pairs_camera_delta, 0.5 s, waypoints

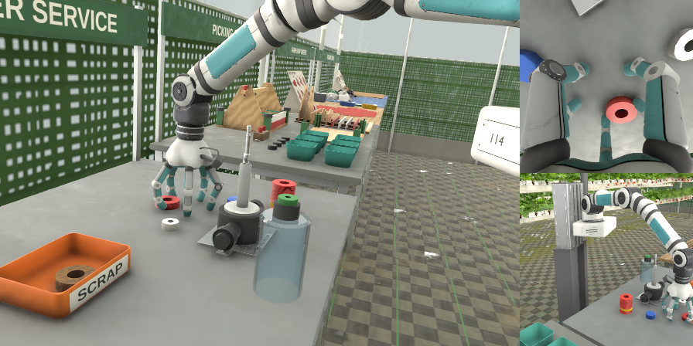R -167 66 963, -9 96 27, -99 -13 11, 95, tips 0 -53 147, 50 -16 147, 34 44 147, -34 45 147, -50 -16 147. Base. Camera 353, 9 -96 -27

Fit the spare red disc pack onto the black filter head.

position x=+0 y=+0 z=+0 grip=-32 thumb thumb_x=+0 thumb_y=+3 thumb_z=+0 index index_x=-2 index_y=+1 index_z=-1 middle middle_x=-2 middle_y=-4 middle_z=+0 ring ring_x=+2 ring_y=-5 ring_z=+0 little little_x=+2 little_y=+1 little_z=-1 | base forward=+0 left=+0 turn_left=+0.0
